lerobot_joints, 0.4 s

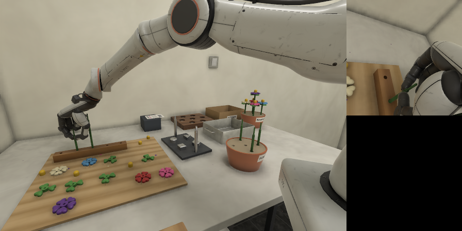R joints 13 65 49 19 35 -51, 918 -116 87, 7 1 -100, 99 15 7, 0, tips 24 53 154, 26 78 156, 9 61 95, -14 58 85, -31 58 76. Torso joints 582. Base. Camera 290 298 365, 37 -89 -27, -92 -38 -1
{"j1.pos": 12.7, "j2.pos": 64.6, "j3.pos": 49.0, "j4.pos": 19.5, "j5.pos": 35.2, "j6.pos": -50.8, "grip.pos": 0, "thumb_x.pos": 24.4, "thumb_y.pos": 52.7, "thumb_z.pos": 153.9, "index_x.pos": 26.2, "index_y.pos": 77.9, "index_z.pos": 156.4, "middle_x.pos": 9.3, "middle_y.pos": 61.1, "middle_z.pos": 94.6, "ring_x.pos": -13.9, "ring_y.pos": 57.7, "ring_z.pos": 84.6, "little_x.pos": -30.5, "little_y.pos": 57.9, "little_z.pos": 76.2, "t1.pos": 582.0, "forward.pos": 0.0, "left.pos": 0.0, "turn_left.pos": 0.0}

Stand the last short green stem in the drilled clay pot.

{"j1.pos": 12.8, "j2.pos": 61.5, "j3.pos": 49.5, "j4.pos": 16.9, "j5.pos": 38.0, "j6.pos": -49.4, "grip.pos": 0, "thumb_x.pos": 25.0, "thumb_y.pos": 56.0, "thumb_z.pos": 152.5, "index_x.pos": 27.2, "index_y.pos": 75.3, "index_z.pos": 154.6, "middle_x.pos": 9.3, "middle_y.pos": 63.3, "middle_z.pos": 92.0, "ring_x.pos": -13.9, "ring_y.pos": 59.9, "ring_z.pos": 82.0, "little_x.pos": -30.4, "little_y.pos": 58.7, "little_z.pos": 74.0, "t1.pos": 582.1, "forward.pos": -0.2, "left.pos": 0.1, "turn_left.pos": 0.0}
